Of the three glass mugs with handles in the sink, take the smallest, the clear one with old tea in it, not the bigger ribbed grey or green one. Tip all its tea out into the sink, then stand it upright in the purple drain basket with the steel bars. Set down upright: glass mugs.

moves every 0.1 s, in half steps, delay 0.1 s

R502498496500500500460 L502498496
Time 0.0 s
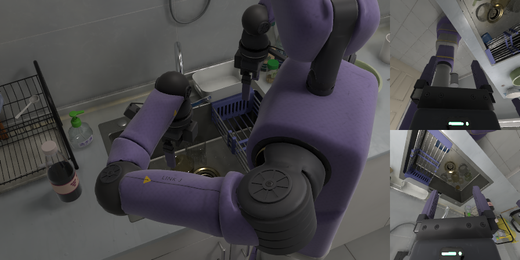C547 R527663434500600500461500408068e571581442 L484671392500600500539500592068e466628339

R502498496500500500460 L502492496
R502498498500500500460 L502484496
R502500498500500500468 L502470496
L502452498
R502498496 L502440498e492450506
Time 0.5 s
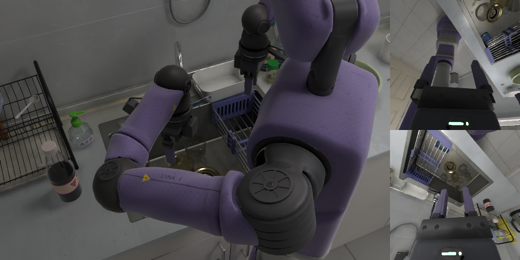C547 R527663435500600499461499408026e571581442 L484666392500600500539500592068e466626339

L500436496e492442504
L500436496e496438506
L502434496e498440504
L502436496e502444502
L502440496e504452502
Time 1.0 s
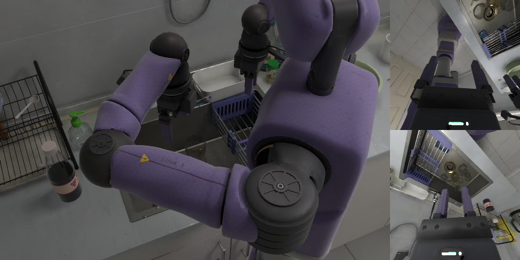C547 R527663434500600499461499408026e570581442 L484648392500600500539500592068e464611340

L502450496e506464506
L502466496e504472500
L502482496
hold
hold
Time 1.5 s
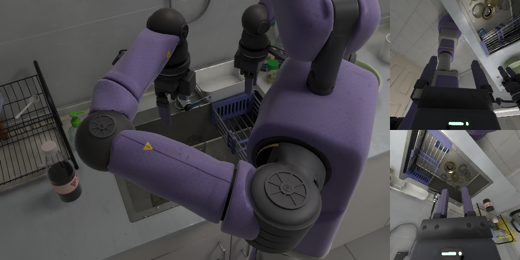C547 R527663434500600499461499408026e570581442 L484638392500600500539500592068e465601340

hold
hold
hold
L504498494
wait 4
R498500502502500504500
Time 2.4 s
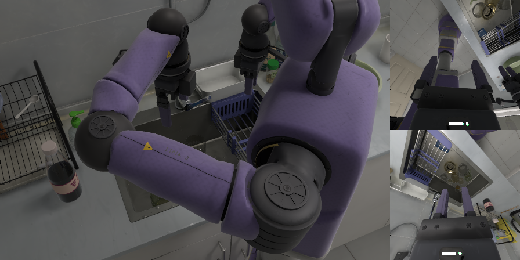C547 R527663434500600499461499408026e570581442 L484638392500600500539500592068e465601340

R489500513506498510500
R477502523509496516500e508520508
R470502534513494521500e514526509
R460500544517492527500e514528509
R450498551520490533500e514532509
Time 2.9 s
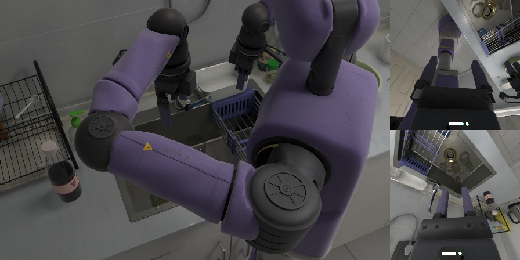C547 R521664441486599507464502407026e573584442 L484638392500600500539500592068e465601340

R445494557524488537500e515538511
R441490561528484539500e515542511
R435488561532478540500e511550513
R433484557538474540500e507556516
R430480550542470540500e501558514
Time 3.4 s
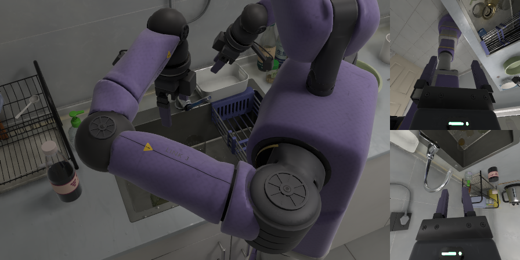C547 R504663459451584525477515404026e576594445 L484638392500600500539500592068e465601339

R426480538544464538500e495560514
R423480524548458534500e485562517
R422482506552452529500e475556517
R421486486553446525500
R424492468557442519500
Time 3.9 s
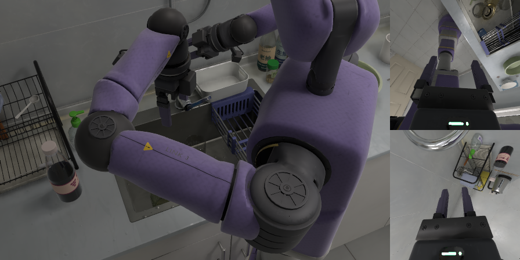C547 R482658466418550527504552415026e574610449 L484638392500600500539500592068e465601339

R425500452563438513500e453546512
R431508439564434507500e440534511
R437516433568432501500e436522509
R447526435574432494500
R455532440576434490500
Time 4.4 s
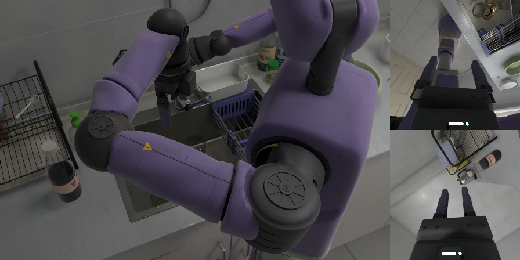C547 R461662451408538493539591483026e557621452 L484638392500600500539500592068e465601339

R466536454577438486500e434502499
R475538471579444484500e438496497
R480534491579450482500
R482526507577456482500
R485518521575462482500
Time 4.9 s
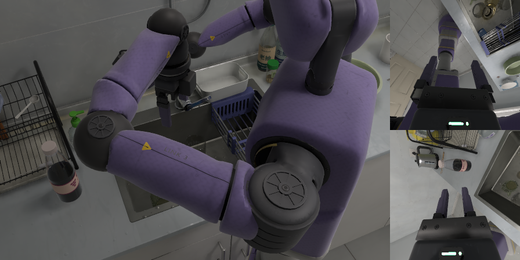C547 R454671446421559483540569560026e544619452 L484638392500600500539500592068e465601340

R488508533571470482500
R490498539563476485500
R492490538555480487500
R492486534548486490500e472482491
R493484528536490494500e474482491
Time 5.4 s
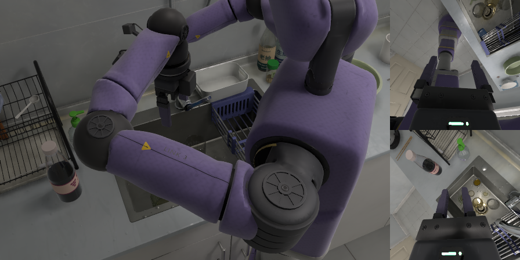C547 R450672457433574506525515596026e534614450 L484638392500600500539500592068e465601340

R497486518526494495500
R498490508516498497500
R502496500
hold
hold
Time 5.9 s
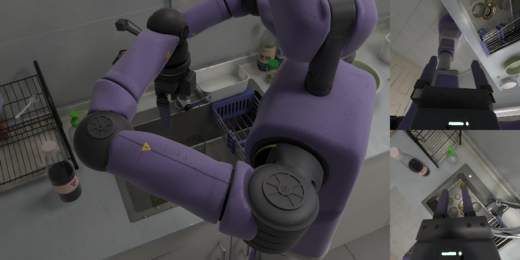C547 R449670461435574516522498598026e531611449 L484638392500600500539500592068e465601340

hold
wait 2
R505498490
R505496488
R506496492
hold
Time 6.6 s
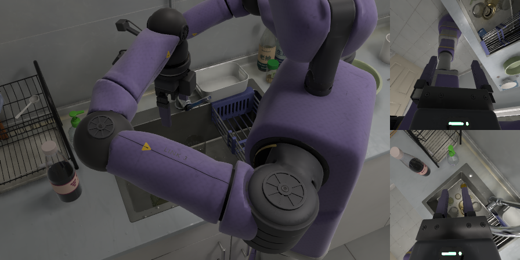C547 R449670460435574516522498598026e531610449 L484638392500600500539500592068e465601340

hold
hold
R502500494 L502502496
R502506494e498516496 L502506496
R504514494e500528500 L502512496e500516502
R504518494e500534500 L502520496e500526502
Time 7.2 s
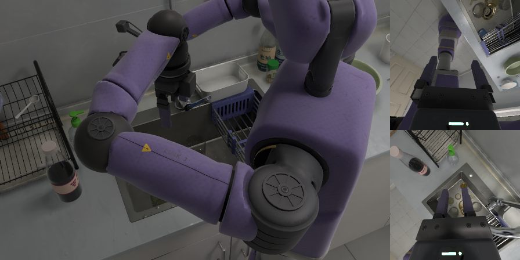C547 R449671460435574516522498598026e531612450 L484640392500600500539500592068e465602340

R504524494e498540500 L502526496e500530504
R504530496e498546500 L502530496e498538502
R504536496e498550500 L502538496e498542502
R502544494e496556498 L502544496e498548502
R502548494e494558498 L502548496e498550502
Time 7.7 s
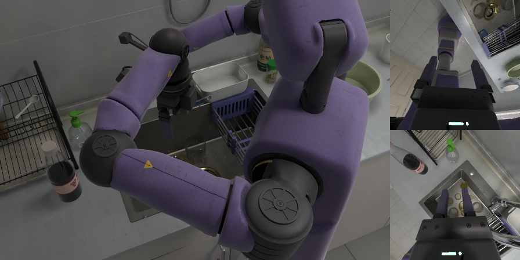C547 R449680460435574516522498598026e533623450 L484649392500600500539500592068e465611340

R502548496e496556498 L502548496e498550502
R504544496e496554500 L502544496e498548502
R504540496e498552500 L502542496e498546504
R504540496e496550500 L504540496e498546504
R502538496e496548500 L504538496e498544504
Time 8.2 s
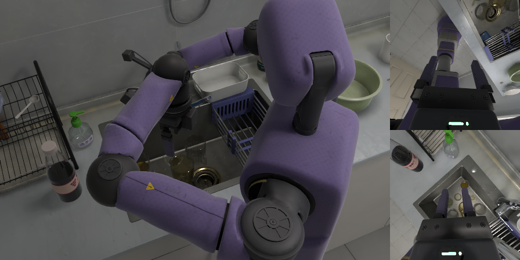C547 R449694460435574516522498598026e533638451 L484662391500600500539500592068e464624340

R502542496e496552498 L502542496e498548504
R502536494e496546498 L500538496e498542504
R502532496e494540500 L502534496e498536502
R504538496e494544500 L502538496e498542504
R504538496e496548500 L502538498e498544504
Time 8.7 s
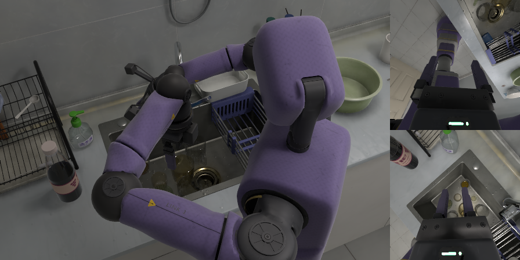C547 R449706460435574516522498598026e534653451 L484674391500600500539500592068e463638340

R502536496e496548500 L502536498e498542504
R502540496e494548500 L502540496e498544502
R502544496e494552500 L502544496e496548502
R502544496e496554500 L502546496e496550504
R504544496e496552500 L502546496e496550504
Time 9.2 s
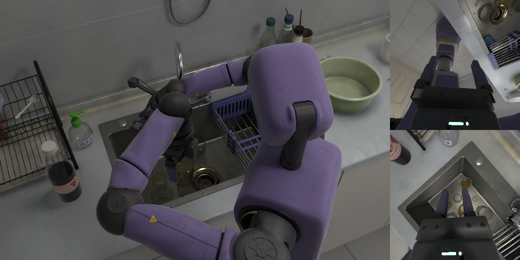C547 R449718460435574516522498598026e534667452 L484686391500600500539500592068e462650341

R502540496500498500500e496548500 L502542498e496546504
R502538496e494548500 L502538498e496544504
R502540496e494548500 L502540496e496544504
R502540496e494548500 L502540496e496546504
R502538496e496548500 L502540496e496546504
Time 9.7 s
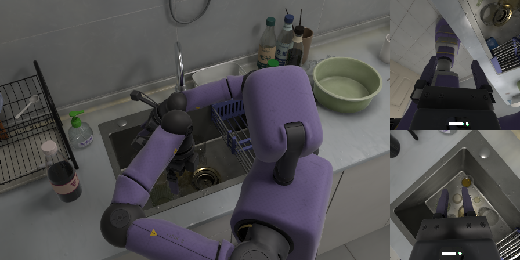C547 R449729460435575515521498598026e535677452 L484697391500600500539500592068e461660341

R504538496e496548500 L502538498e496544504
R502536496e494544500 L502536498e496540504
R502538496e494544500 L502538496e496542502
R502536496e494544500 L502538496e496542502
R502534496e494544500 L502536496e496540504
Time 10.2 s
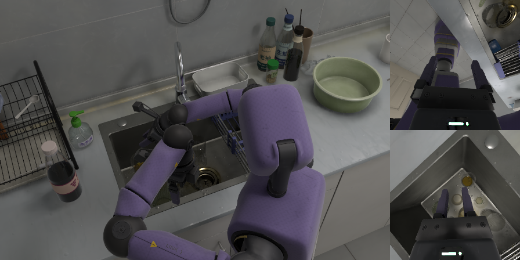C547 R449741460435574515521498598026e535692453 L484709391500600500539500592068e460674342

R502534496e494544500 L502536498e496540504
R502534496e494542500 L502534498e496540504
R502530498e494540502 L502532496e496538504
R502536498e494546502 L502538496e494542504
R502542498e494552500 L502542498e494548504
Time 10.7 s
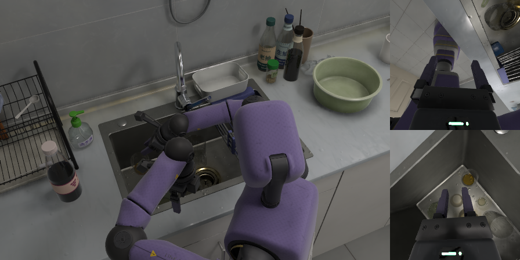C547 R449750460435575515521498598026e535701453 L484718391500600500539500592068e459682343

R502538496e496548500 L502538498e494544504
R502534496e496546500 L502536496e494542504
R502534496e494546500 L502534496e494542504
R502536496e494546500 L502536498e494542504
R502534498e496546500 L502536498e494540504
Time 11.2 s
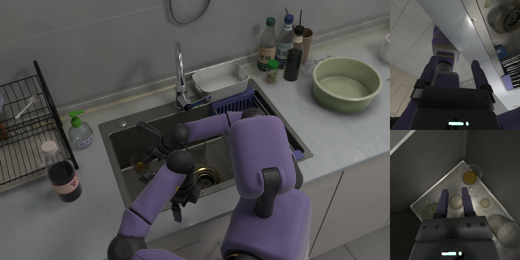C547 R449762460435575515521498598026e536716454 L484730391500600500539500592068e457696344

R502528498e496544502 L502530496e494538504
R502522498e496540502 L502522496e494536506
R502516496e496532500 L502516498e496528504
R502508496e496522498 L502510498
Re494514498
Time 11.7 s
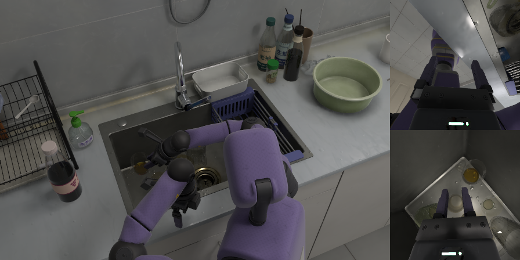C547 R449767460435574515521498598026e536724455 L484735391500600500539500592068e456703345

hold
hold
hold
R494502508502498498500
R487506521502496496500
R481514527499488488500
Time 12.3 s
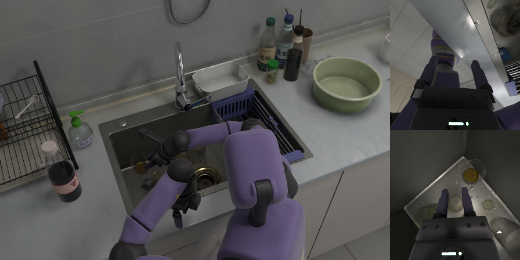C547 R449768461435575515520498598026e536725455 L484736391500600500539500592068e456704346

R479520525499478480500
R481524521499474478500
R483532515499472478500
R480544509499478484500
R478554505499486490500
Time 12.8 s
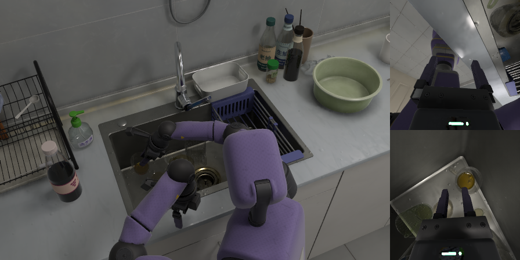C547 R443774468447585502500497600026e522726451 L484736391500600500539500592068e456704346

R484552503
R490540499
R496526496
R502514494
R506506494
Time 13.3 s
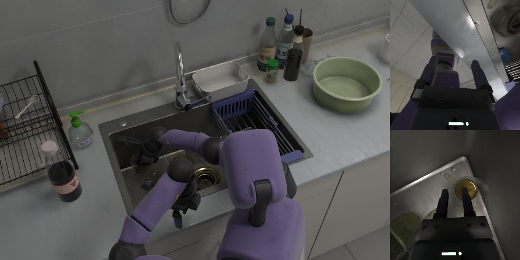C547 R437787470451587498494498600026e507730440 L484736391500600500539500592068e456704346

R506500494 L502500498
hold
R508494492502500500474
hold
hold
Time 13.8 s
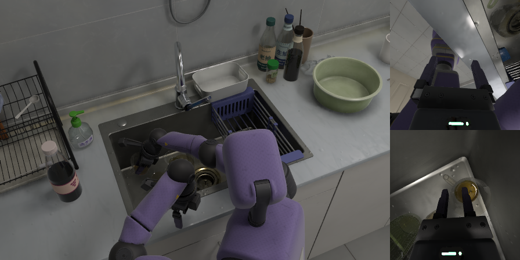C547 R437788470451587499494498600026e505730439 L484736391500600500539500592068e456704346

R506496494
hold
hold
hold
R506492496
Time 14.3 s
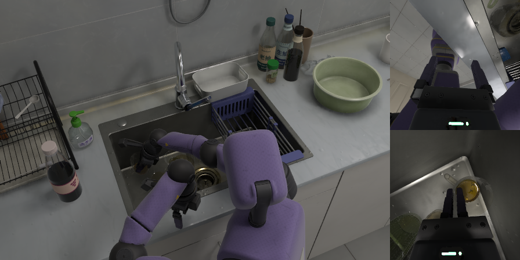C547 R437788469451587499494498600007e505731439 L484736391500600500539500592068e456704346

R508488496
R510478495
R512468495
R523446489
R537428484
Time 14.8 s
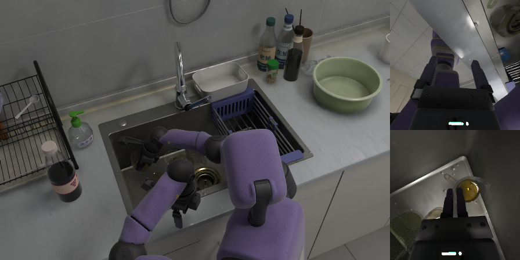C547 R438785470451587499494497600007e510730443 L484736392500600500539500592068e456704346

R545428482
R543436480498500500500
R533452482498502500500
R523468489
R512484493500502500500
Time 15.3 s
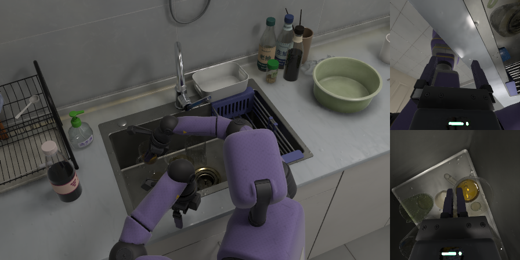C547 R448768466451587500495498600007e527723453 L484736391500600500539500592068e456704346

hold
R502496496
hold
R504494496
R514484493500502500500
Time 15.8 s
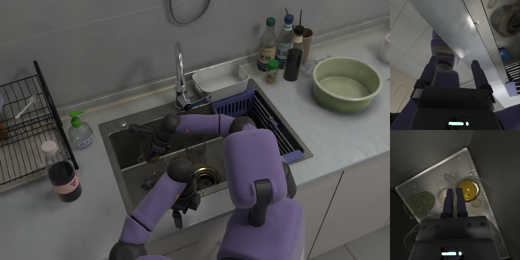C547 R449766465451587500496498600007e528722454 L484736391500600500539500592068e456704346

R525470489500506500500
R539454480500512500500
R553440473500518500500
R566432469500526500500
R576430464498532500500
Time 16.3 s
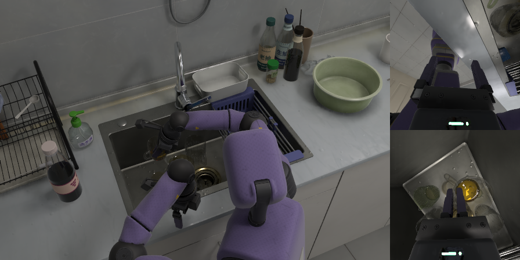C547 R458757462451587505505497600007e538718456 L484736391500600500539500592068e456704346

R582434462492534500500
R584442462484536501500
R576456464472534505500
R564468467465530512500
R553484473459522514500
